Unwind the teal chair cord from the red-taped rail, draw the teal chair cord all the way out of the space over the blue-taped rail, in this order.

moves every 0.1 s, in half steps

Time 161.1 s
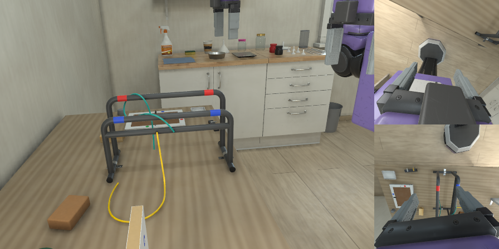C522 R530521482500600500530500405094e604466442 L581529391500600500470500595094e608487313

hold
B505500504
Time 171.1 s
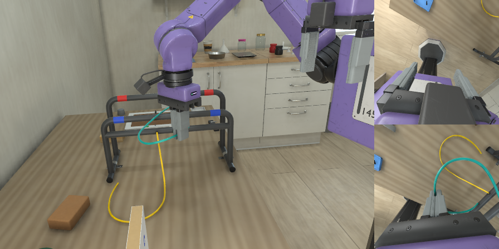C522 R494570403500600499427501568004e548480457 L564529377500600500461500592094e598486302

R521552489500450500500
R520564490500450500500
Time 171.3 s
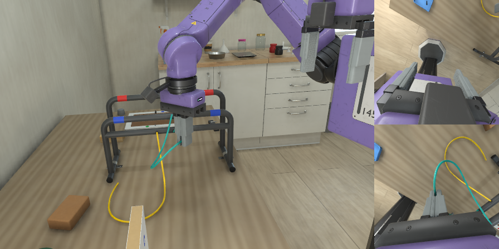C522 R496574402500600500418500557004e547481457 L564529377500600500461500592094e598486302

R518574491500450500500
R517584494500450500500
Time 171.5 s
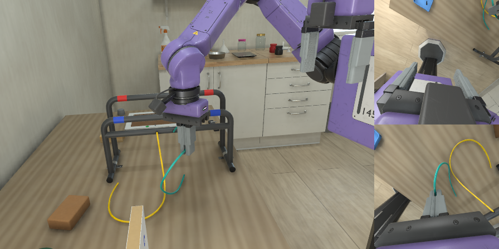C522 R498580401500600500410500544004e544484457 L563529377500600500461500592094e598486302

R514590503498450501500e468534494
R511596510498448501500
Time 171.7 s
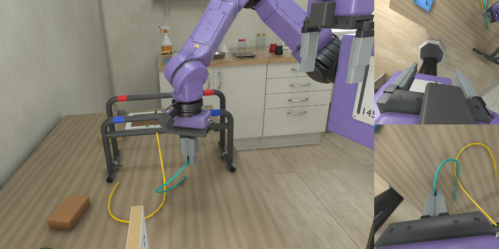C522 R499588401500600500405500531004e542487457 L564529377500600500461500592094e598486302

R507596522498448501500
R504596528500450500500
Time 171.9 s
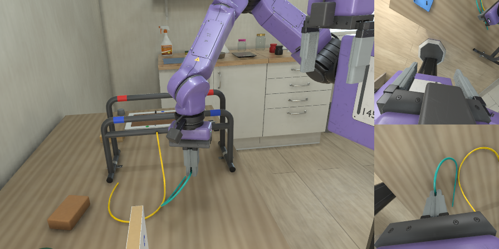C522 R500596402500600500401500516004e539490456 L564529377500600500461500592094e598487302

R501588535500454500500
R501576532500462500500
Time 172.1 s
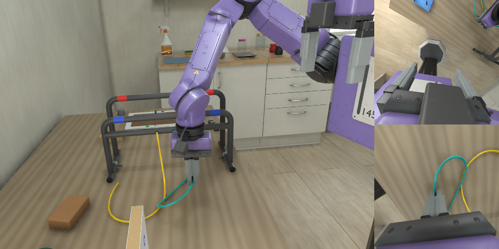C522 R500604405500600500400500502004e536494457 L563529377500600500461500592094e598487302

R501550523500474500500
hold
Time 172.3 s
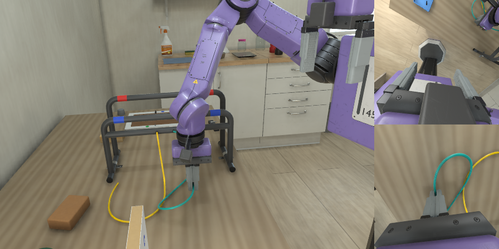C522 R500609408501600500400501493004e534497458 L563529377500600500461500592094e598487302

R500506504
hold
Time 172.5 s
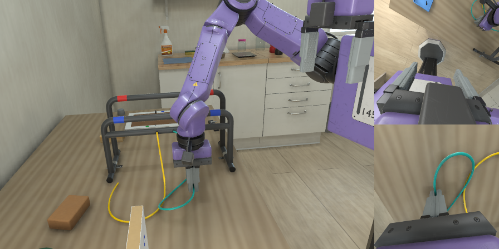C522 R500610408500600500400500491004e534497458 L563529377500600500461500592094e598487302

hold
hold
R500500500500500500540
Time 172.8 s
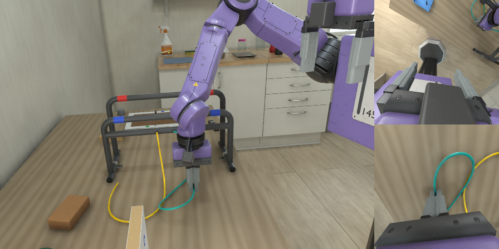C522 R500610408501600500400500491004e534497458 L563529377500600500461500592094e598487302

R500500500500500500540
R500500500500500500535
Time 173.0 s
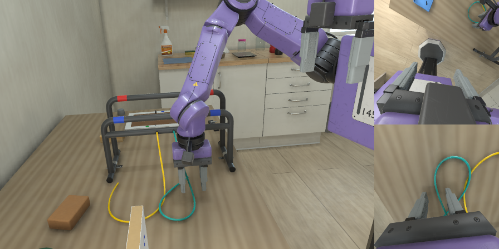C522 R500610408500600500400500491044e534497458 L563529377500600500461500592094e598487302

hold
hold
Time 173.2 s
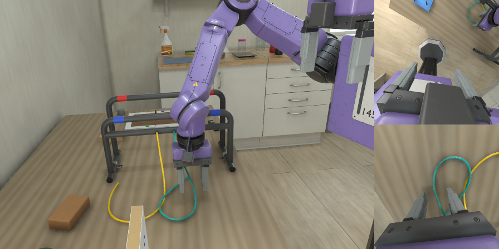C522 R500610408500600500400500491050e534497458 L564529377500600500461500592094e598487302

hold
R503482498
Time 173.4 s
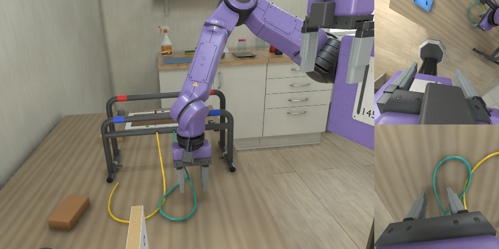C522 R500610408501600500400501491050e534497458 L563529377500600500461500592094e598487302

R507450493e521470508
R512416490e537452514
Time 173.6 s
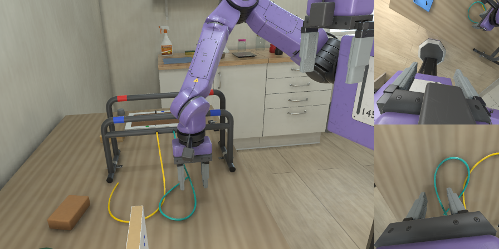C522 R500606408500600500400500491050e535496459 L563529377500600500461500592094e598487302

R516392488501500502500
R519382485
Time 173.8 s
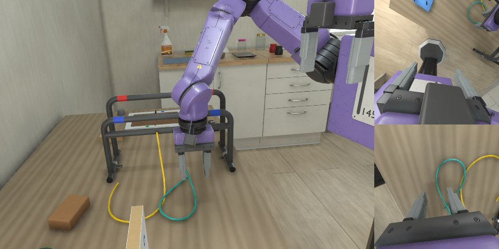C522 R502597407500600500400500491050e539491460 L563529377500600500461500592094e598487302

R519378485
R519382485500500500500
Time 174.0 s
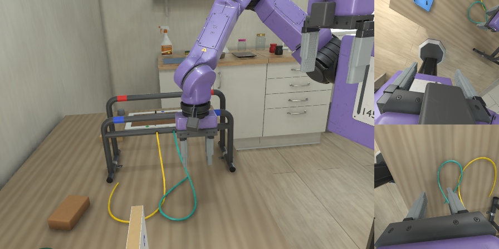C522 R503586405499600500400499491050e543487462 L564529377500600500461500592094e598487302

R518388487
R515410490e540468510
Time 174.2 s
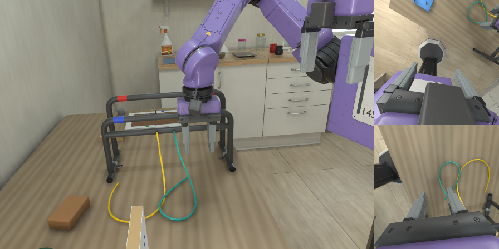C522 R505577404499600500400499491050e547484465 L563529377500600500461500592094e598487302

R510444494
hold
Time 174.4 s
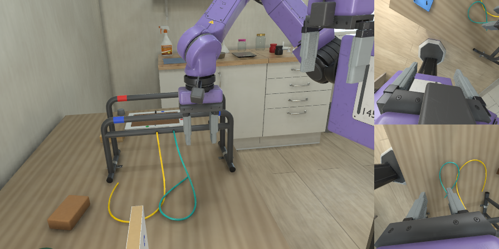C522 R506573404499600500400499491050e550481465 L564529377500600500461500592094e598487302

hold
hold
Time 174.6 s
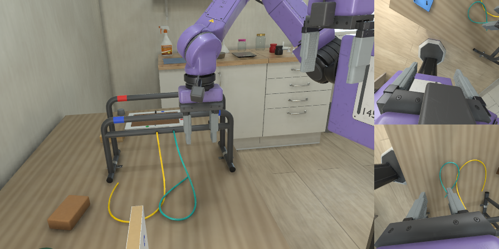C522 R506572404499600500400499491050e550481465 L564529377500600500461500592094e598487302

hold
hold
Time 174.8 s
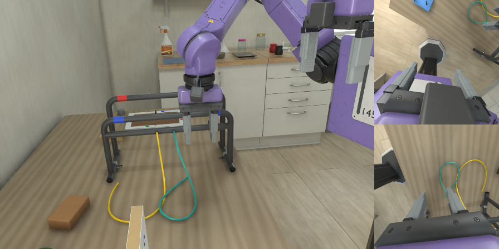C522 R505572404499600500400499491050e550481465 L563529377500600500461500592094e598487302

hold
hold
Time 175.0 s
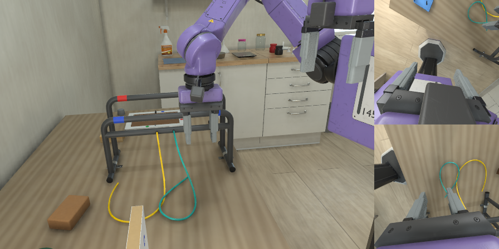C522 R506572404499600500400499491050e550481465 L564529377500600500461500592094e598487302

hold
hold
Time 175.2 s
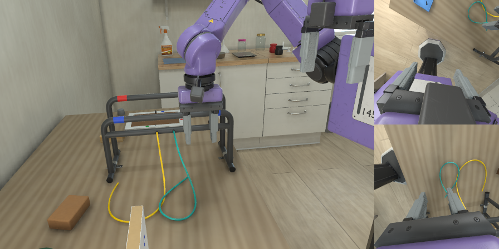C522 R506572404499600500400499491050e550481465 L563529377500600500461500592094e598487302

hold
hold
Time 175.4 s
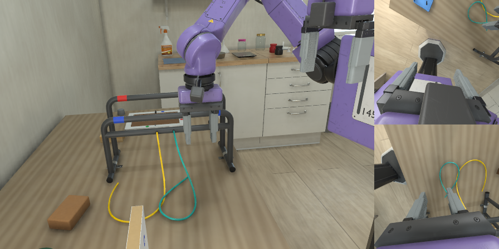C522 R506572404499600500400499491050e550481465 L563529377500600500461500592094e598487302

hold
hold
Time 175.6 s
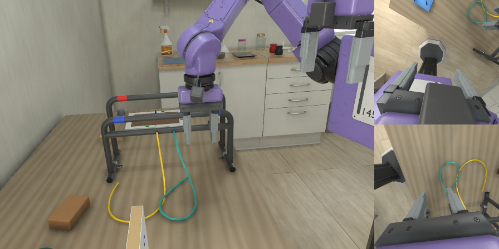C522 R506572404499600500400499491050e550481465 L564529377500600500461500592094e598487302

done
